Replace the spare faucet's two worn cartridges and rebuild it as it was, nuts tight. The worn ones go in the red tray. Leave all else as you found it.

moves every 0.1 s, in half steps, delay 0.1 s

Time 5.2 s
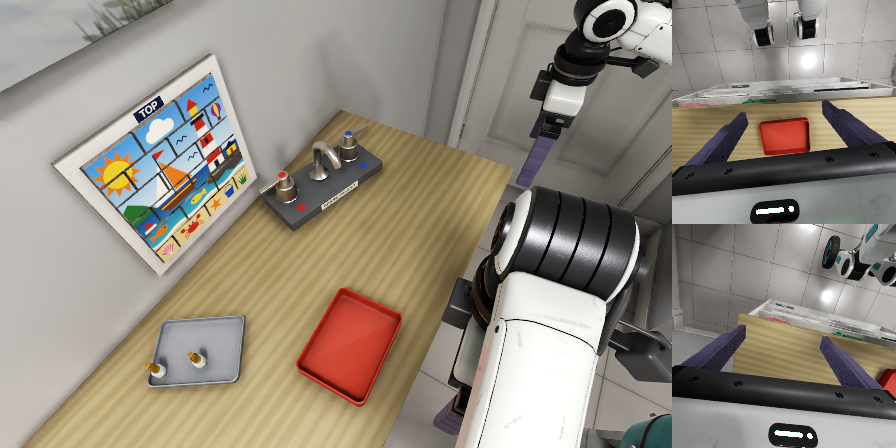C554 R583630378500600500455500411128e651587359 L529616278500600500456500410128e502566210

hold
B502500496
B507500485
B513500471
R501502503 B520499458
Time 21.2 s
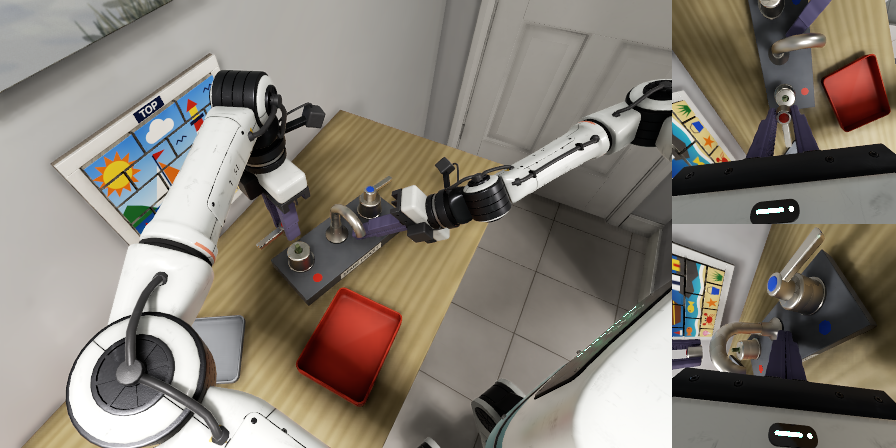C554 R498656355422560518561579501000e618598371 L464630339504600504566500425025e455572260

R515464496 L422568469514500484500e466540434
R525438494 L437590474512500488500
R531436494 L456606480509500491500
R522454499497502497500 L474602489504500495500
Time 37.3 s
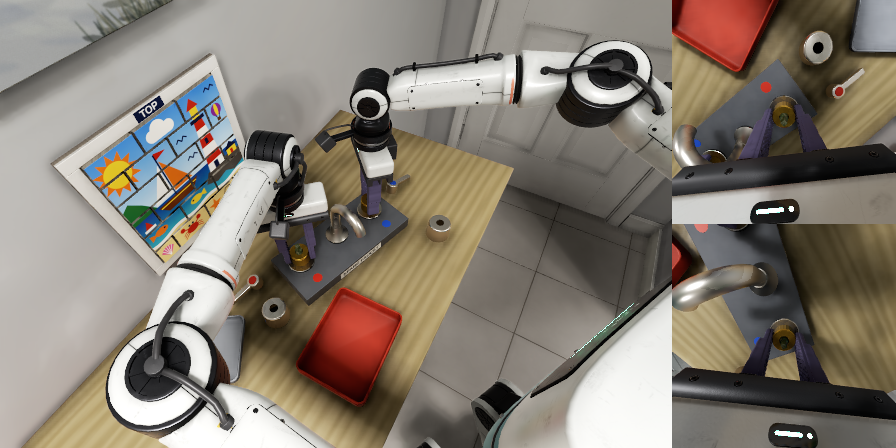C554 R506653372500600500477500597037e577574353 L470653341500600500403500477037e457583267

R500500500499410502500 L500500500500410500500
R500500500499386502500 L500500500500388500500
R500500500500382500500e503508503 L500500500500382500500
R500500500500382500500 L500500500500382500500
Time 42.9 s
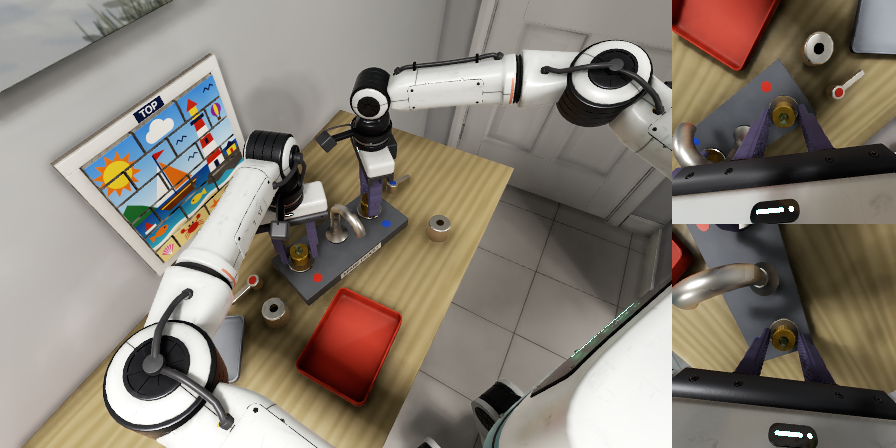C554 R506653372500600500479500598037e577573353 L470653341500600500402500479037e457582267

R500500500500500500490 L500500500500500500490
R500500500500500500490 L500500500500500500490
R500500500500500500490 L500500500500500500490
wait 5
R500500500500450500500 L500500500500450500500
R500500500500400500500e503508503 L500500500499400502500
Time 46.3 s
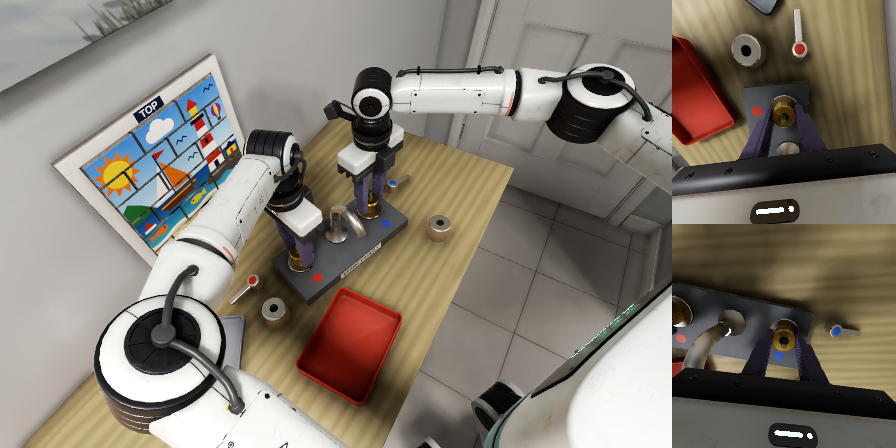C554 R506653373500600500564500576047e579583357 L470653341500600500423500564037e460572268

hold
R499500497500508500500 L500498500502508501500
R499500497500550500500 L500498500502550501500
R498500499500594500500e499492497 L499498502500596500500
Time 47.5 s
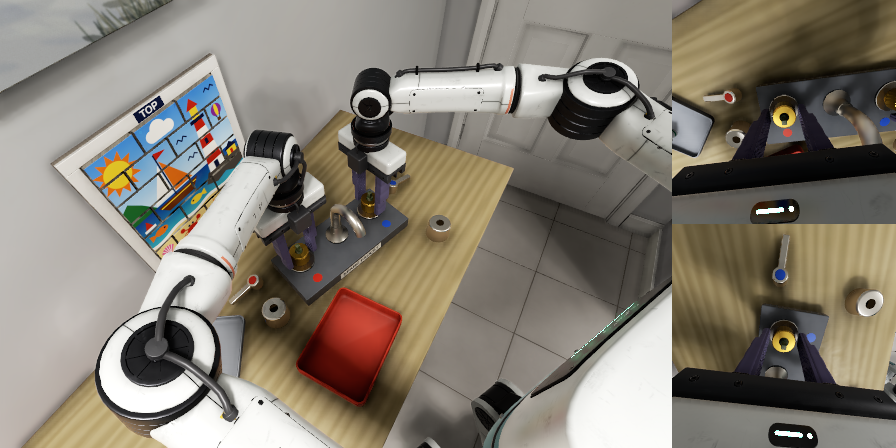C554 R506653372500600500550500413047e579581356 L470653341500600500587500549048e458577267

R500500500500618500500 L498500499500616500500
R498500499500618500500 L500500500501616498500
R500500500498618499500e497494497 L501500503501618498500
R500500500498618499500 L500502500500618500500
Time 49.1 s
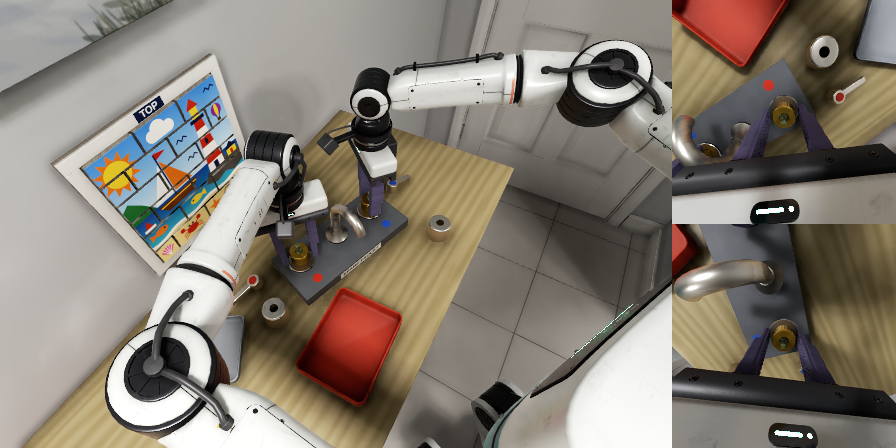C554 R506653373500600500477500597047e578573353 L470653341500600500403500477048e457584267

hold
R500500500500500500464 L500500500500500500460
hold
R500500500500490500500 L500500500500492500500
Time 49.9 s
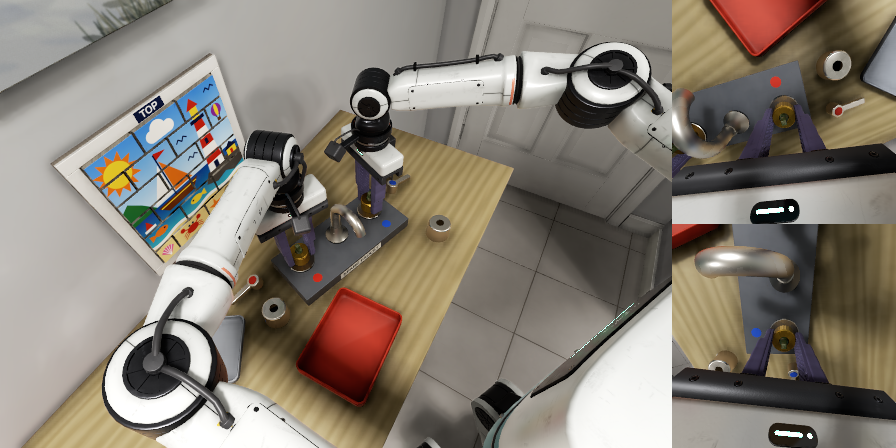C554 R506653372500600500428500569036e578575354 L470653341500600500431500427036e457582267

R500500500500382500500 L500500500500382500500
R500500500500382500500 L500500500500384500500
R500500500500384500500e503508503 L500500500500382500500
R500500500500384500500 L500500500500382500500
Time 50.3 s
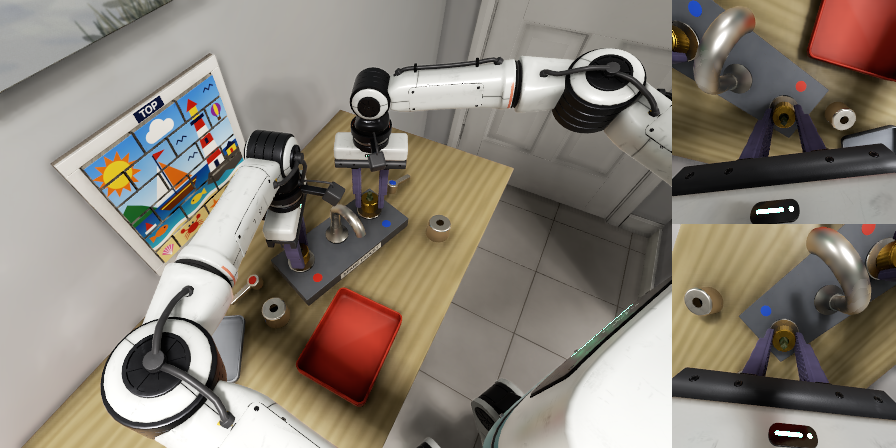C554 R506653373500600500401500487036e578577355 L470653341500600500514500401036e457581267

R500500500500382500500e504504502 L500500500500382500500
R502500501500382500500 L500498500500382500500
R502498501500382500500 L500498500500382500500
R502498501500382500500e501506503 L500498500500382500500e502488501
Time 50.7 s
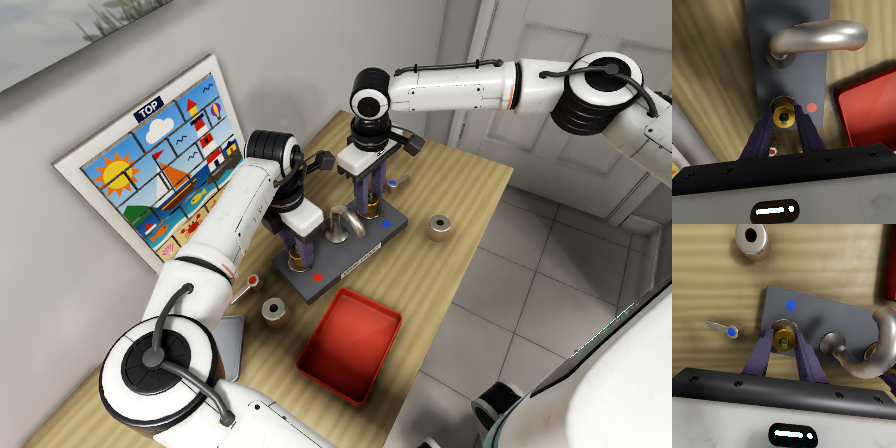C554 R506653372500600500449500414036e579579355 L470653341500600500586500449036e458580267

R502498501498382499500 L500498500500384500500
R502498501498382499500 L500498500500384500500
R502498501498382499500e503500499 L500498500500382500500
R502498501498384499500 L500498500500382500500
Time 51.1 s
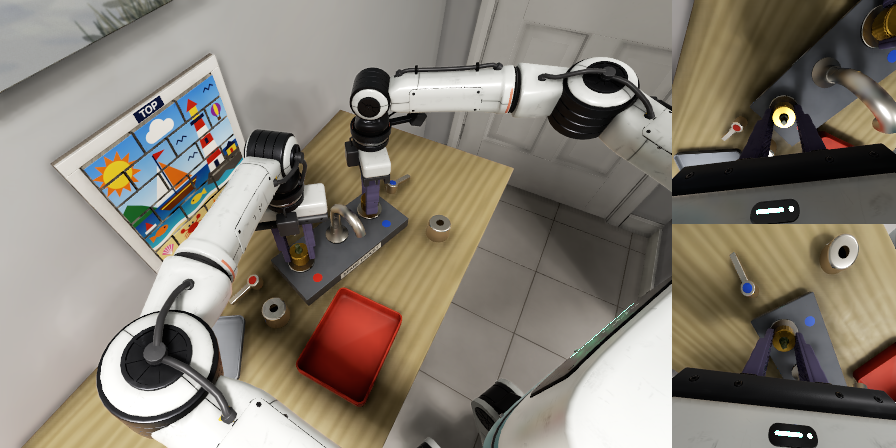C554 R506653372500600500535500406036e579580356 L470653341500600500594500535036e458577267

R502498501498384499500 L500498500500382500500
R502498501498382499500 L500498500500382500500e503484497
R502498501498382499500 L500498500500382500500
R502498501500382500500e497500501 L500496500500382500500
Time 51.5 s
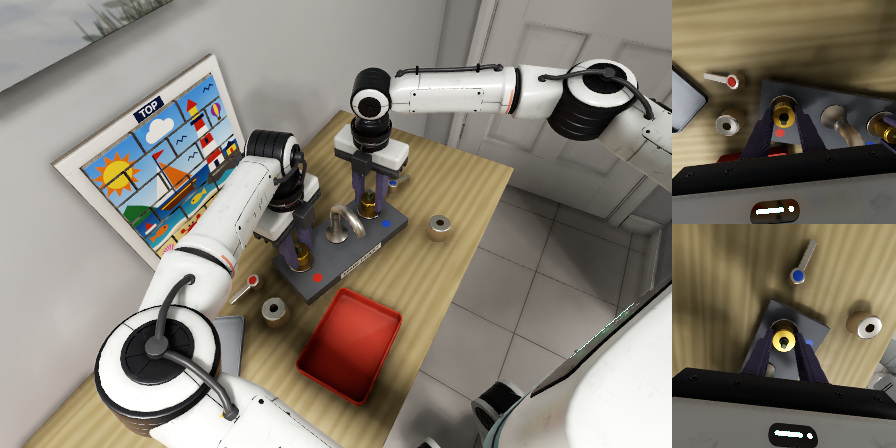C554 R506653372500600500595500469036e579582356 L470653341500600500531500595036e459575268

R502496501500382500500 L500496500500382500500
R502496501500384500500 L500496500500382500500
R501496503500384500500e500502500 L500496500500382500500
R501496503500390500500 L500496500500390500500
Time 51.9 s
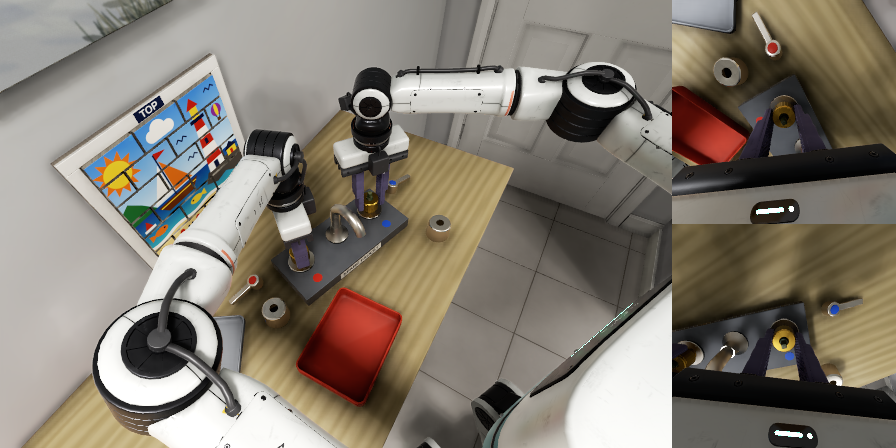C554 R506653372500600500584500555036e580583357 L470653341500600500445500583036e459573268

R501492503500432500500 L500490500500432500500
R501486503500476500500 L500486500
R500490500
L500498500500500500500
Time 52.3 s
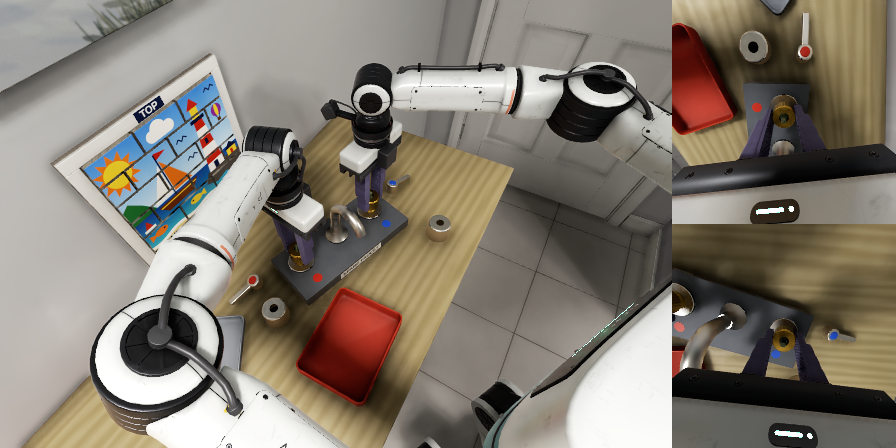C554 R506651373500600500563500578036e580582357 L470651341500600500423500563036e460571268

hold
hold
hold
hold
R500486500 L501484498
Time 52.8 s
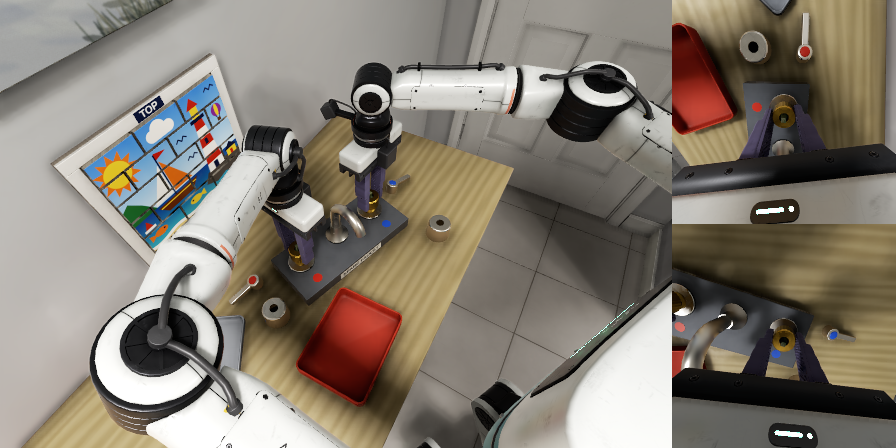C554 R506651373500600500563500577036e580582357 L470651341500600500422500563036e460571268

R500470500 L501464498
R500446500 L501438498
R503432499 L497426492
R514436504e510462498 L491440465500504500500e492466464
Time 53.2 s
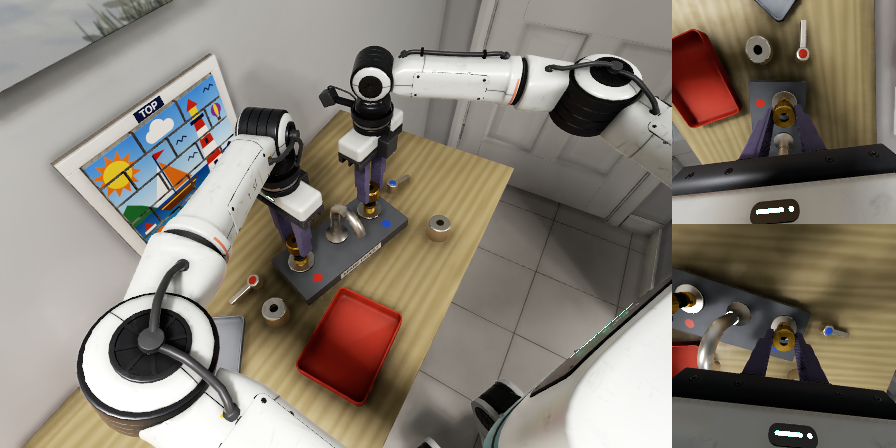C554 R506641373500600500563500577036e579578356 L470639340500600500422500563036e460566266

R531454509 L486466434500508500500
R555486514 L480496408500510500500
R574518520 L476520393498512499500
R583544524 L476538388498512499500
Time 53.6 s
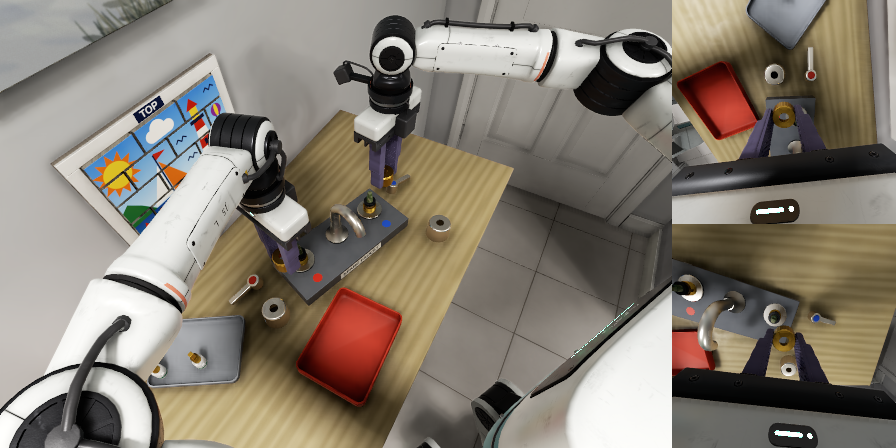C554 R517637376499600501563500577036e591574362 L465637322500600501427499569036e453564247

R582560523e579520538 L477550391498512499500
R565578516e565526527 L478566402498512499500
R547586512 L482578417498510499500
R527578508 L489580447498506499500
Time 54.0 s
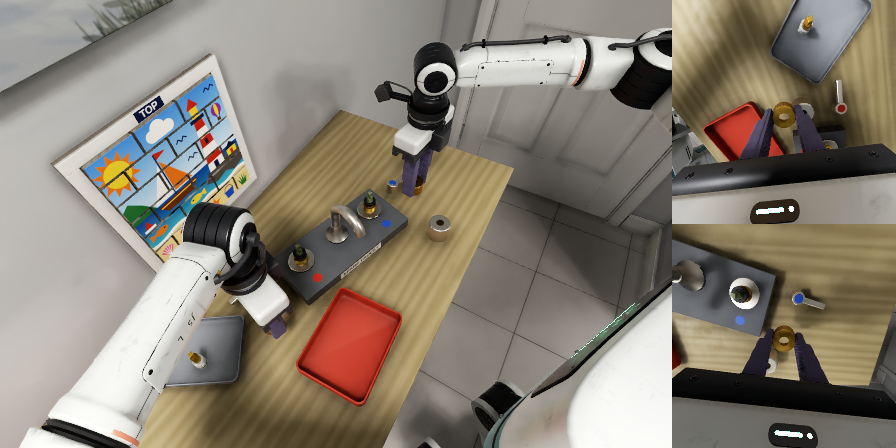C554 R532653379500600500563500577036e606581369 L460651300500600501434499575036e448573226

R509558504 L494572473
R502540501 L498552490
R500528500500500500517 L499532497499500502517
L500516500
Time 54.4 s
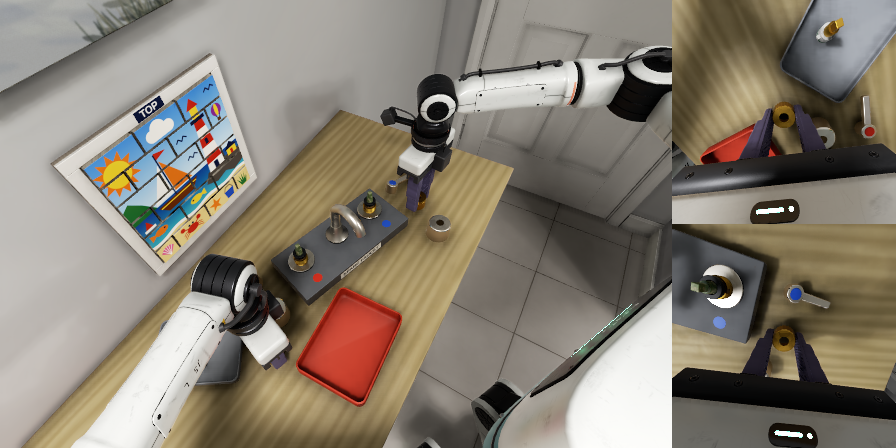C554 R533663380500600500563500577036e607586369 L460663297500600500434500575036e447578225

R500502500
hold
hold
hold
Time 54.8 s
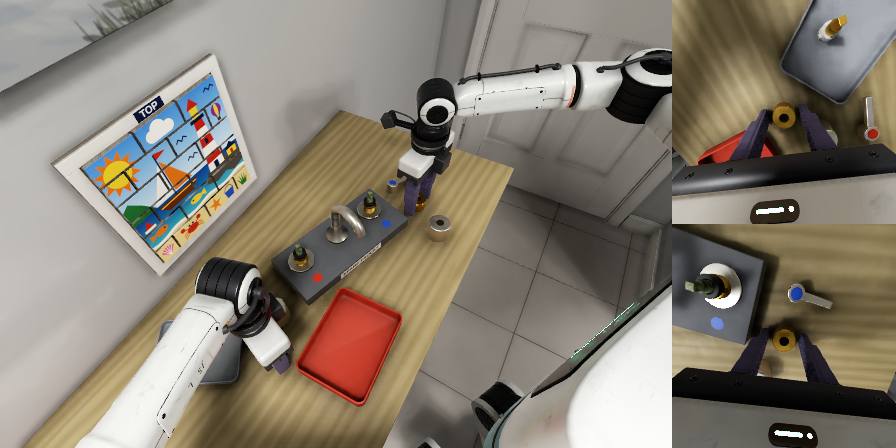C554 R533664380500600500563500577053e607586369 L460664297500600500434500576053e447578225

L500496500
R500490500 L500484500
R500480500 L500468500e503482493
R500462500 L500446500
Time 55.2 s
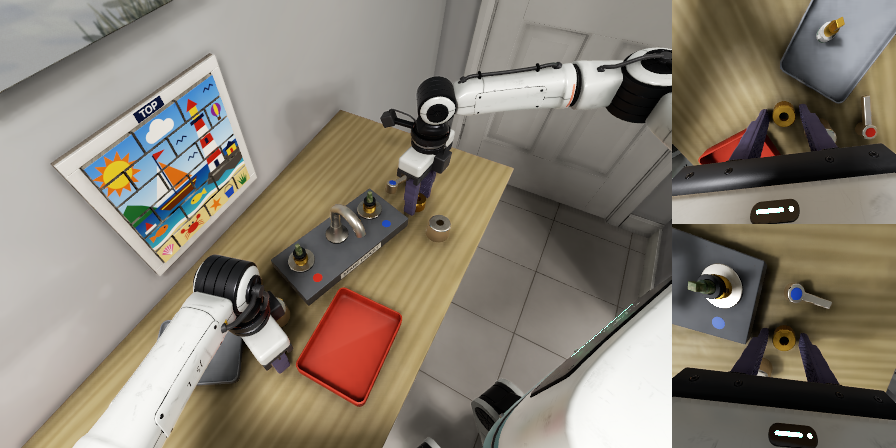C554 R533662380500600500563500577053e607585369 L460661297500600500434500575053e447576224

R500448500500500500490e499470497 L502428505500500500490
R494440499 L505424524
R486440496 L510430551
R465448491 L517448580
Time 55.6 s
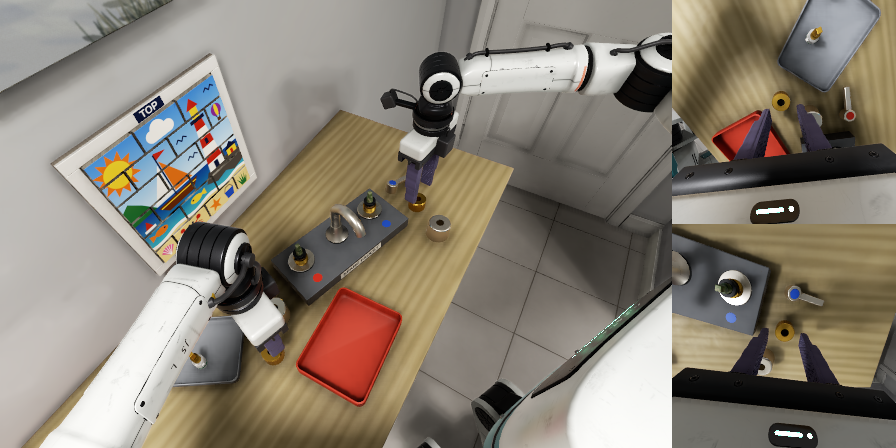C554 R532649379500600500563500577043e606579368 L461645302500600500434500575043e449570228

R441456485 L522466598
R424466479 L522482606
R420478477e419488461 L523492609
R427486478 L523500605
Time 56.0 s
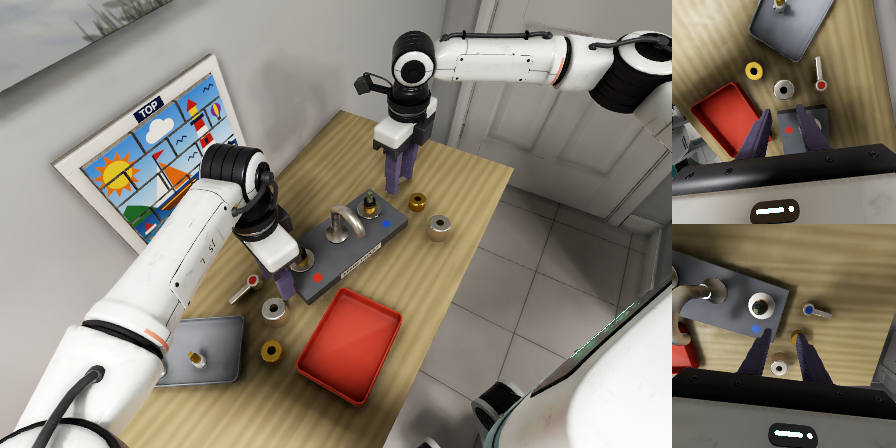C554 R516642375500600500563500577043e590576362 L466639325500600499434501575043e454566251

R438490483 L522502593
R457496489 L515502568
R475498493 L507504543
R488498497 L503502519
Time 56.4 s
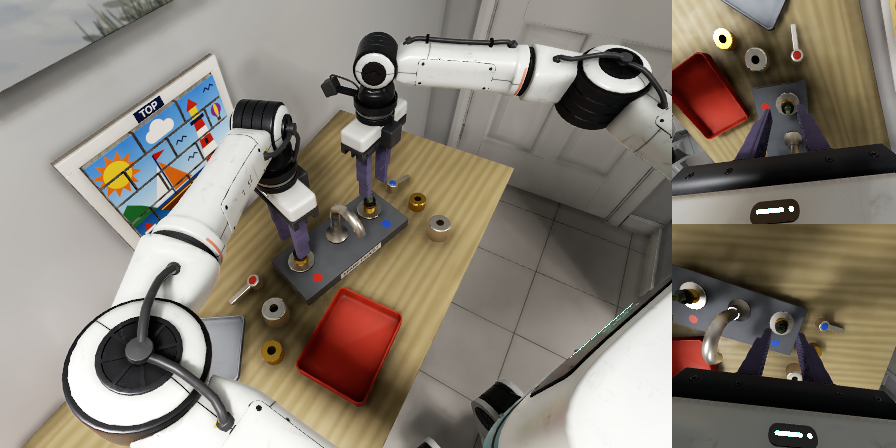C554 R506640373500600500563500577043e579577355 L470640340500600499434501575043e461567266

R496500498 L500500504
hold
hold
R499512502 L498512499
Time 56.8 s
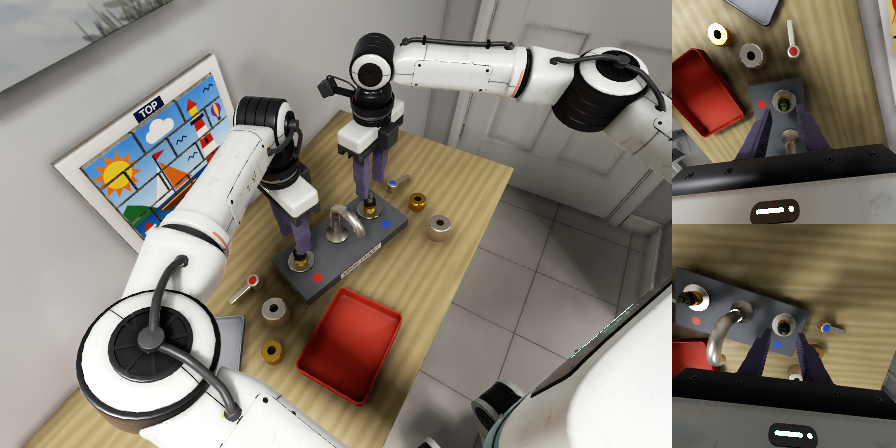C554 R506640372500600500563500577043e579577355 L470640341500600500434500575043e461567267

R499524502 L500524500
R499538502 L500538500
R500544500 L500546500e498512504
R500540500 L500540500
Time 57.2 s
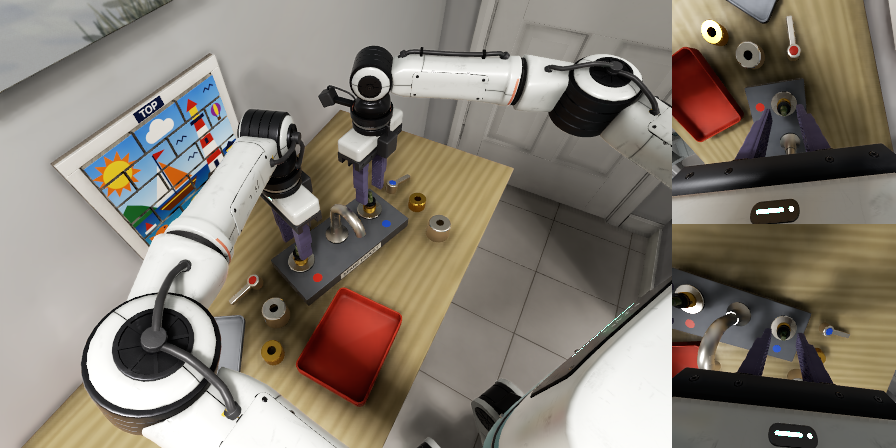C554 R506648373500600500563500577043e579581356 L470648341500600500434500575043e460569267

R500528500500500500460 L500526500500500500460
R500514500500500500460 L500514500500500500460
R500504500500500500460 L500506500500500500460
hold
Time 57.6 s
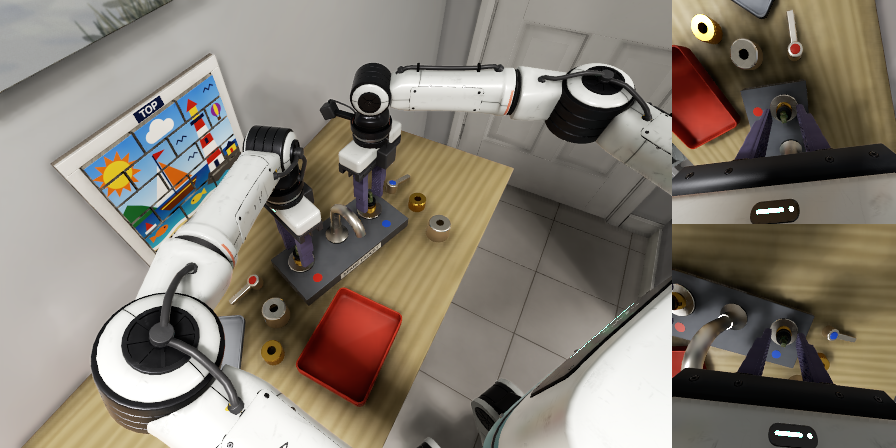C554 R506651373500600500563500577043e579583356 L470651341500600500434500575035e460571268

L500500500500500500466
R500500500500500500476
R500498500 L500496500
R500486500 L500482500
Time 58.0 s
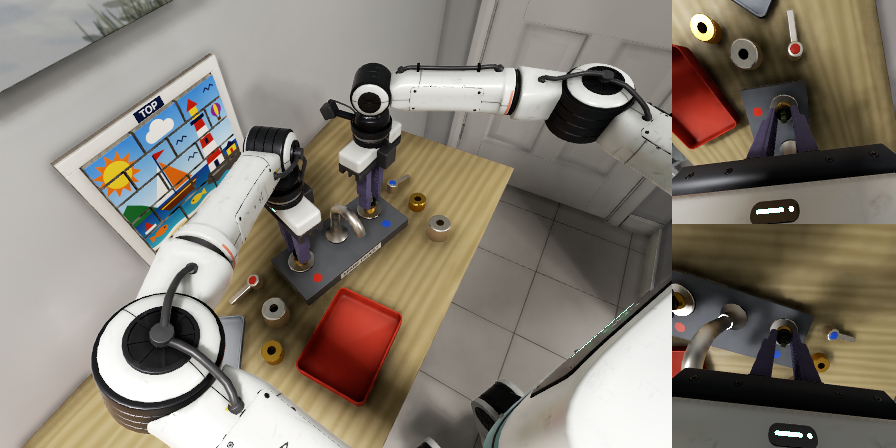C554 R506651373500600500563500577024e579583356 L470651341500600500434500575024e460571268

R500470500 L500466500
R500448500e499468493 L500450500500502500500
R503434497 L498442504500510500500
R515440487 L491456511500534500500
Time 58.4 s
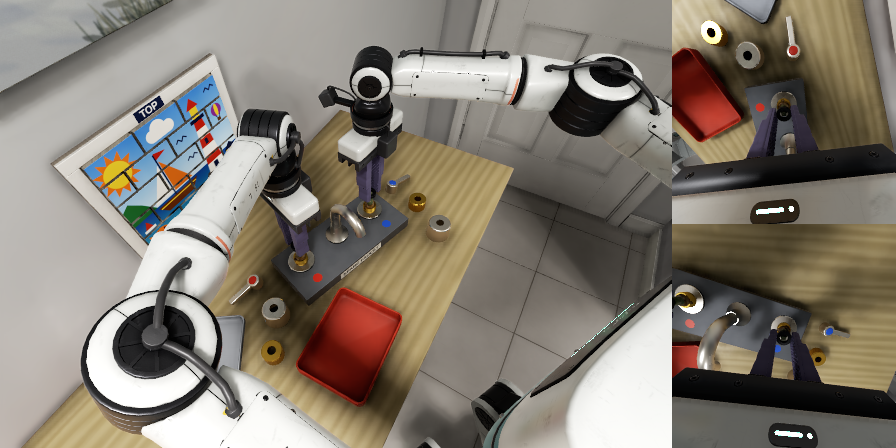C554 R506641372500600500563500577024e579577355 L470641341500600500437500578024e461567267

R528462473 L482478520500560500500
R544494456 L475502531500586500500
R557524440e565494536 L470518537500606500500
R564546436 L468530536500612500500
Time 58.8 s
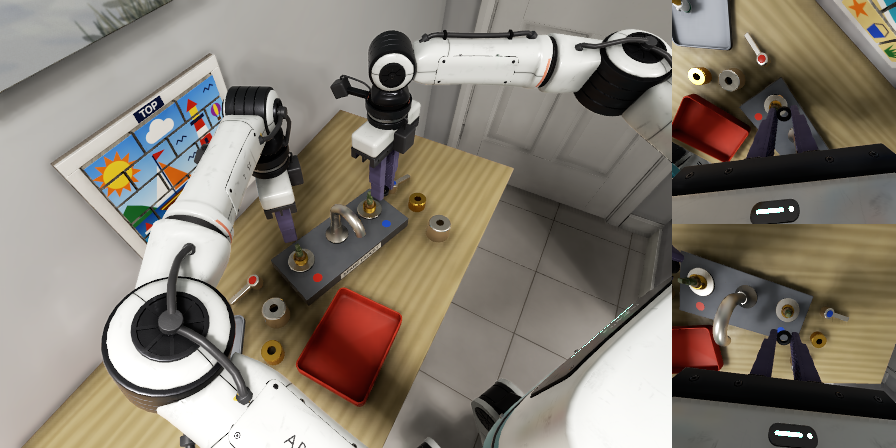C554 R515639363499600501563500578024e590573361 L465640347501600499494501600024e463571273

R560558439 L470536537502612501500
R549574450 L471556535502604501500
R537586462e522532514 L475576532502592501500
R521578477 L482580520502562501500
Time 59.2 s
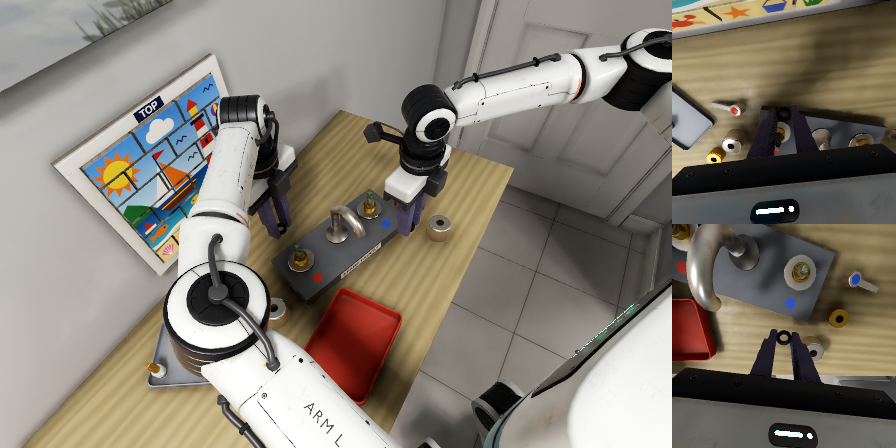C554 R526654352500600500563500577024e599579366 L459652355501600499566500576024e468581281

R509562491 L491570509502530501500
R504544495 L496552505502512501500
R501528498502500501517 L499536502502504501516
R500514500 L500516500
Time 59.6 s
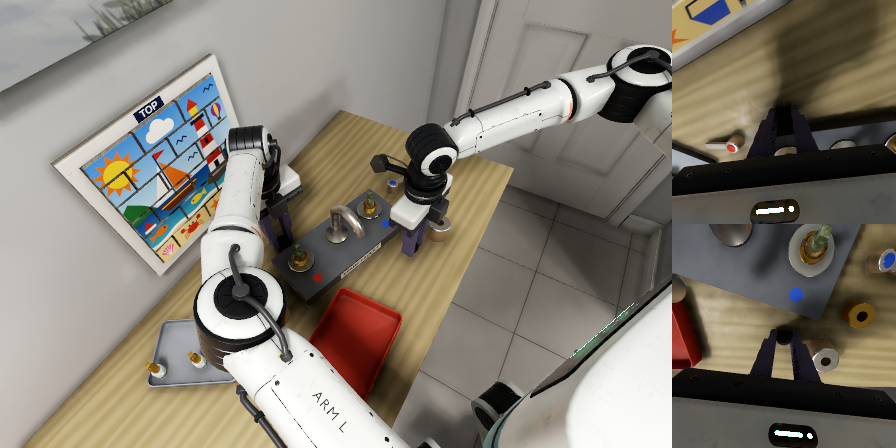C554 R527665351500600500563500577024e599584367 L458665356500600500576500565024e469588283

R500504500500500500500
hold
hold
hold
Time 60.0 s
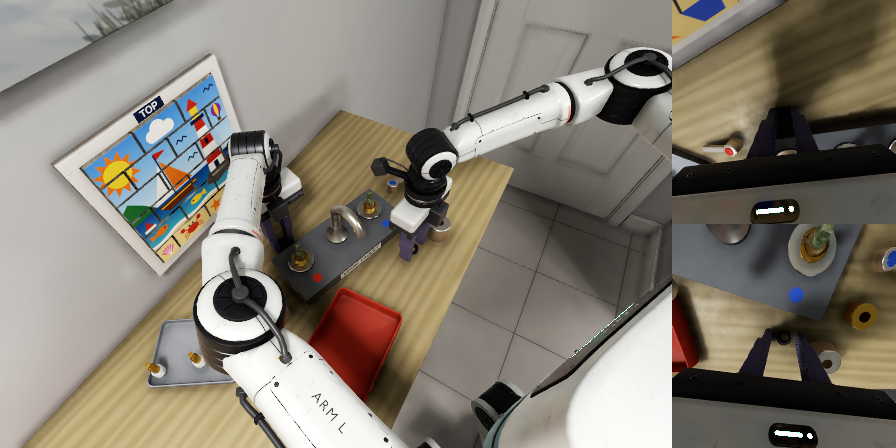C554 R527665351500600500563500577041e599584367 L458665356500600500576500565024e468588282

hold
hold
hold
R500488500 L500496500
R498472499500500500466 L500488500
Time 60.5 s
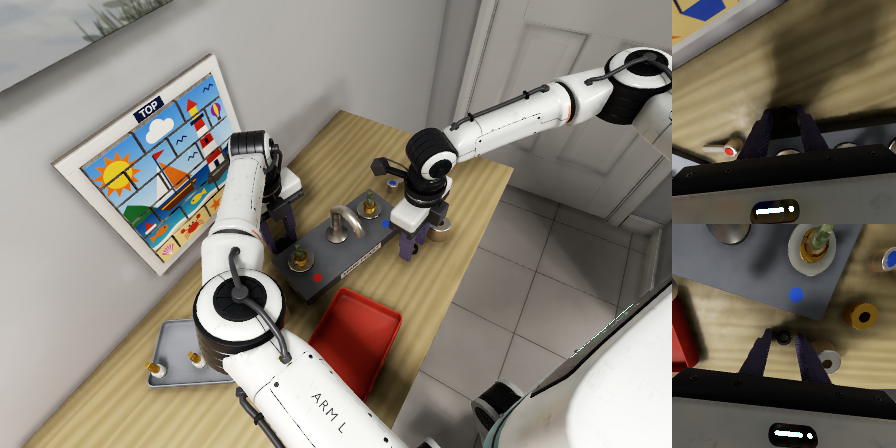C554 R527665351500600500563500577041e599584367 L458665356500600500576500565040e468588282

R497454501499500502500 L500474500
R495444502496502505500e511474500 L500460500500500500486
R480450500486510516500e522484505 L502450496
R462460503477518527500 L506444492
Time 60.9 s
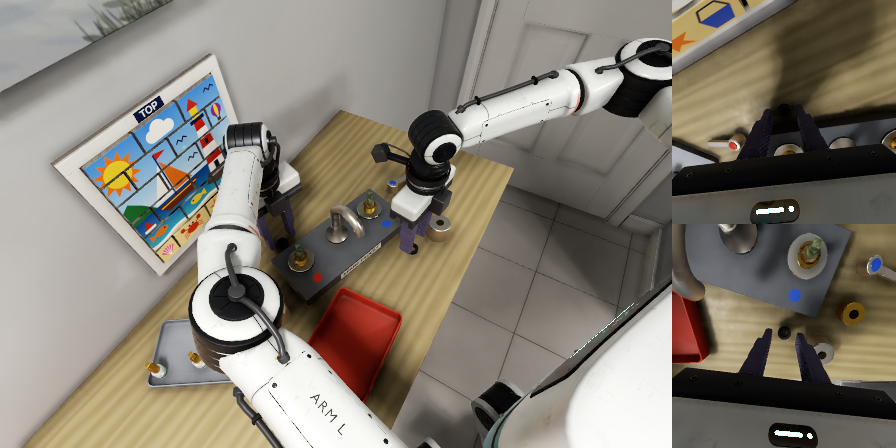C554 R526654351497600498564504576026e602579367 L458658356500600500576500565036e468583281

R450474504467522535500 L518444480
R444484503460524541500 L528446467
R439490503455524541500 L534454458498498499500
R439494503454524539500 L538464455e480462461
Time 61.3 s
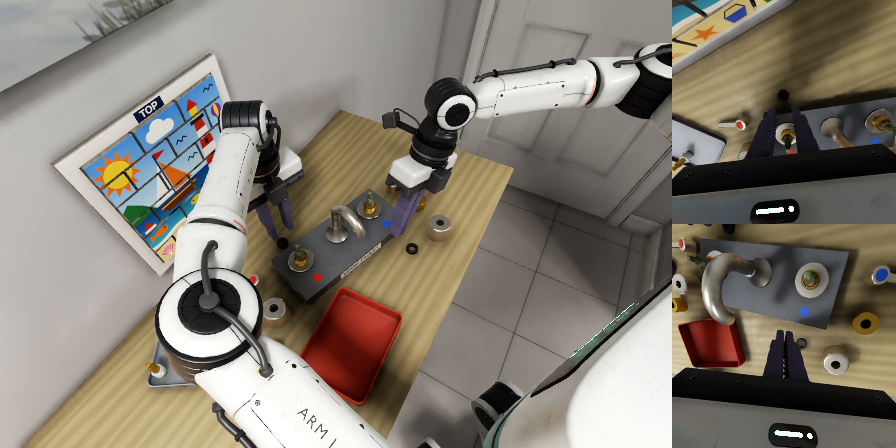C554 R514649351467591475570541558003e613590371 L462646351500600501576500565026e463576274

R445496506456522535500 L534474458e482470461
R453496507459518532500 L527480464
R467498505470512524500 L520488476
R479500504483508514500e506526496 L513494486
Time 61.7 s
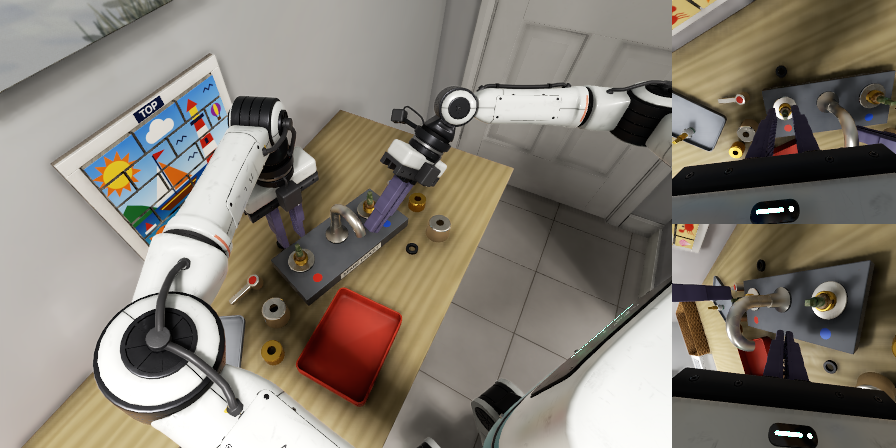C554 R503648353442568456562572530003e617604370 L469641342500600500575500566026e460571267

R488498501492504507500
L501498498500498500500
hold
hold
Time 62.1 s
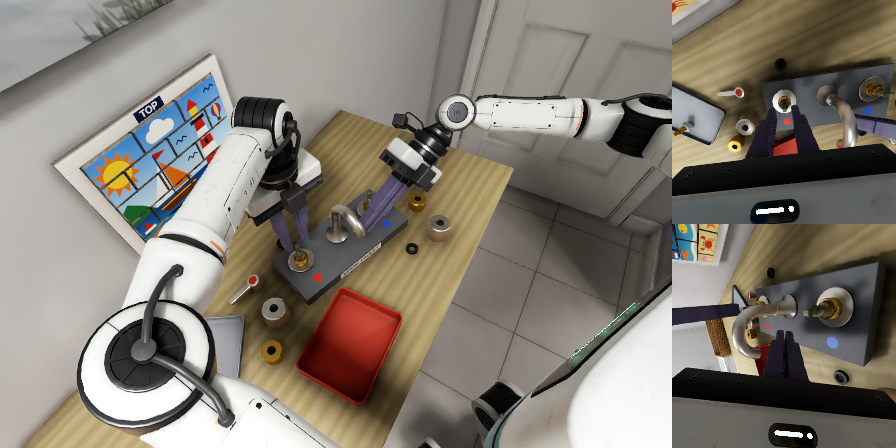C554 R501648353437563454559577524003e617605370 L470640341500600500575500567026e459570266

R494512493 L500504500
R488524488 L500508500
R486534487 L500516500
R489538491 L502520501500502500500
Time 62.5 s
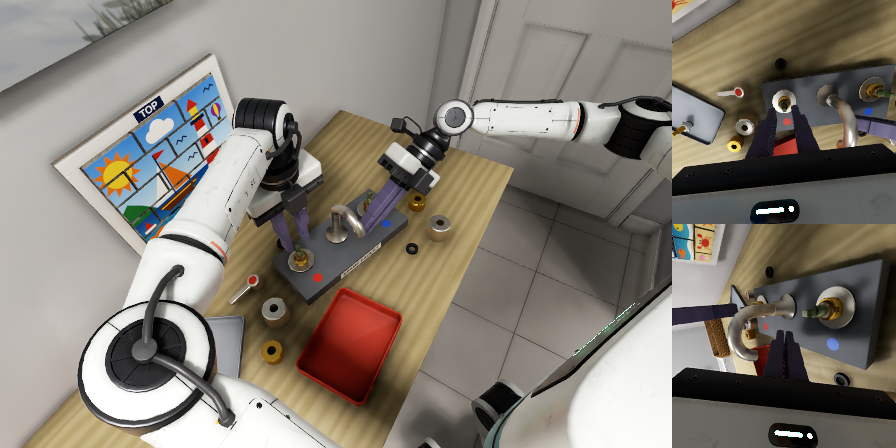C554 R499651351437563454559577524003e615608369 L470641341500600500575500567026e459571267

R495540496 L503522499
R500536500 L501522498
R502542501 L498518499
R502552501e497512497 L497512503500500500474
